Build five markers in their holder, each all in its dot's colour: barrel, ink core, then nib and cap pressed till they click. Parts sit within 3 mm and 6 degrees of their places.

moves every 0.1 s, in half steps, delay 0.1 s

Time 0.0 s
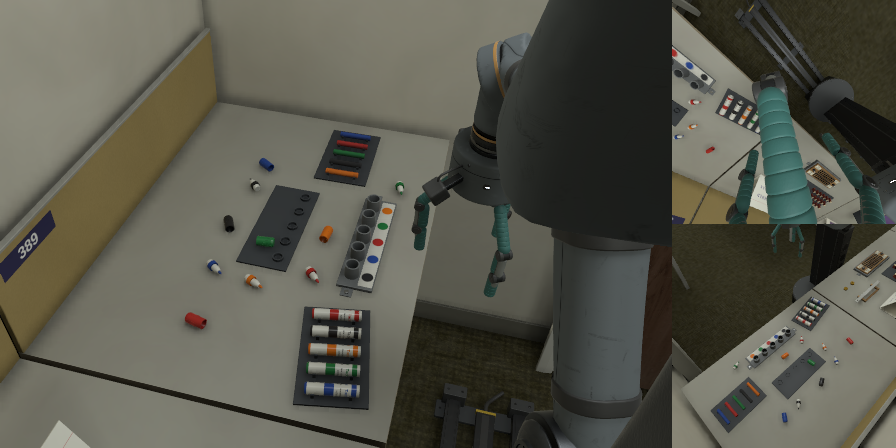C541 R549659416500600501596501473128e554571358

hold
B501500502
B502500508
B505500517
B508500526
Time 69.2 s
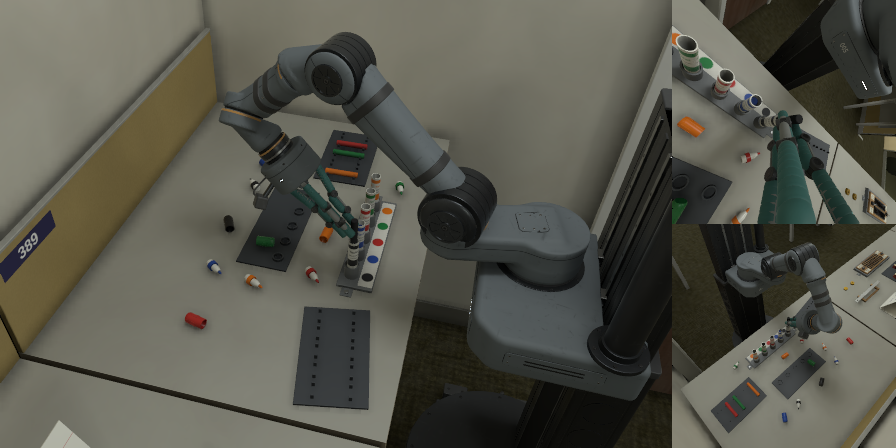C541 R509706481565573479570432480017e503615474

R500520500
hold
hold
hold
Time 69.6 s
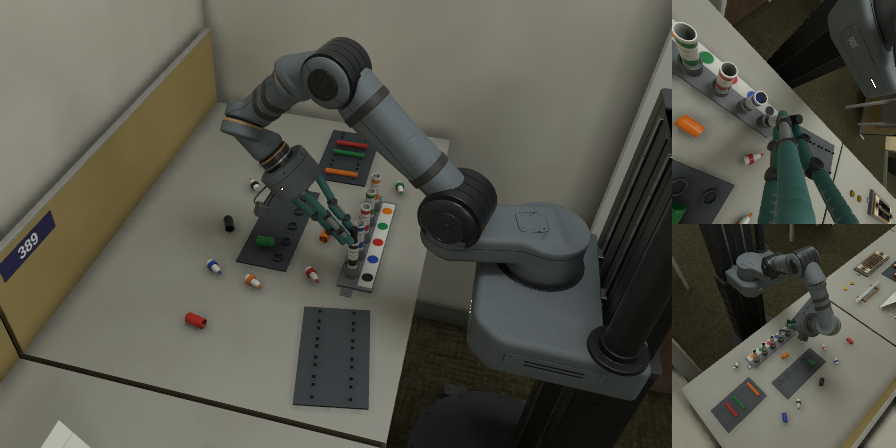C541 R509709481564574479571432480017e502618475

hold
hold
R502498501
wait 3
R500500500500500500510
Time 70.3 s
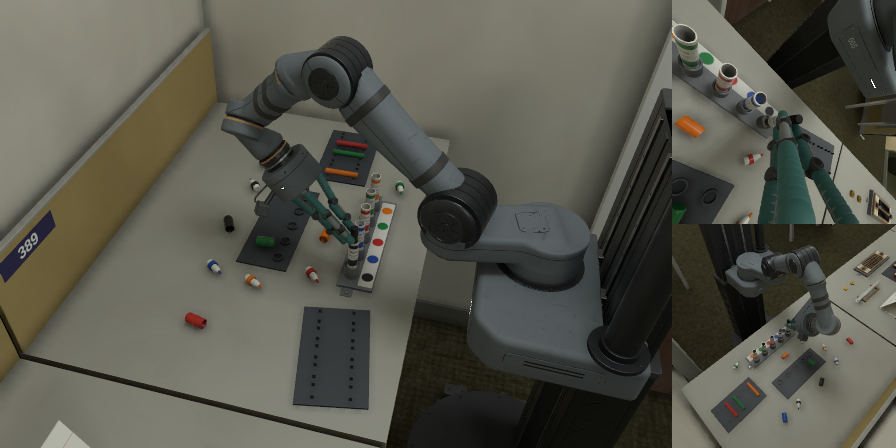C541 R510709481564574479571432480017e502617475

hold
hold
hold
R495494501
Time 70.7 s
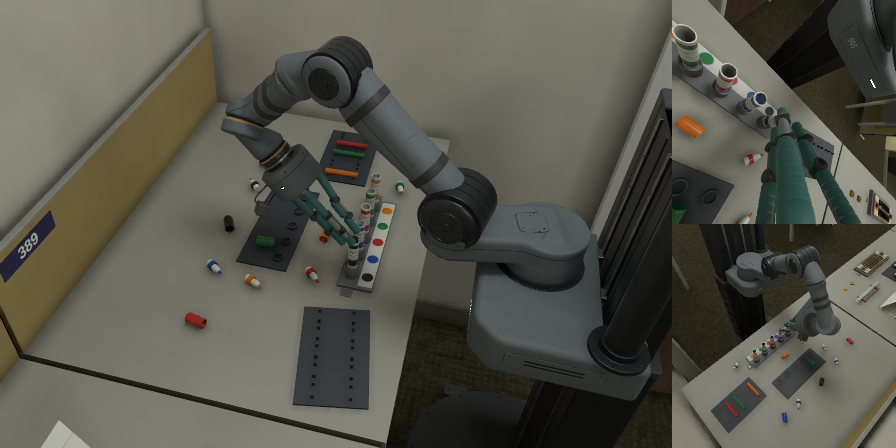C541 R510709481564574479571432480027e502617475

R484482504
R480480518498500511500
R484486535492498528500
R493494559488498544500e561460527
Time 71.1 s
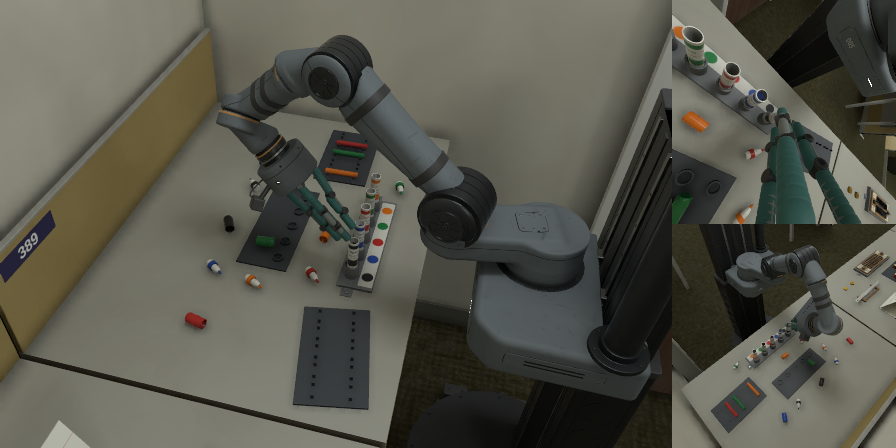C541 R507706482562575479573434480027e503616475

R499504583487498553500
R502514597489496557497
R505518604494496560500
R508520603499500560500
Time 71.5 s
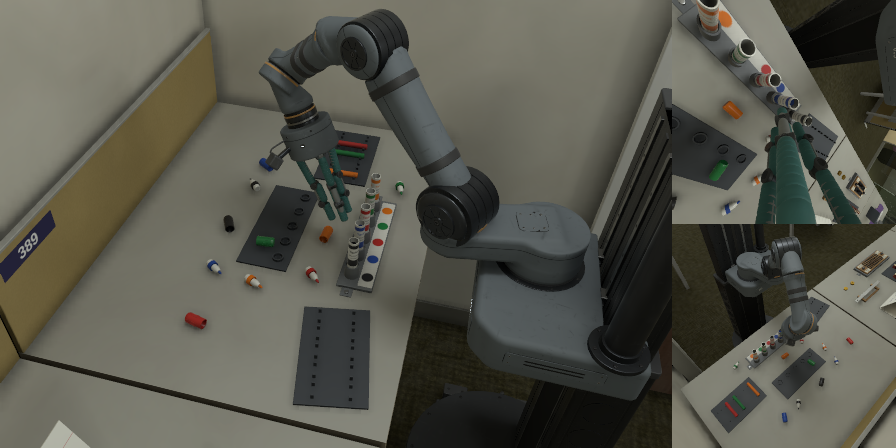C541 R506707499532591473592463486026e518608484

R510520604503502560500
R510524604509502559500
R510526604513504557500
R512526601517508553500
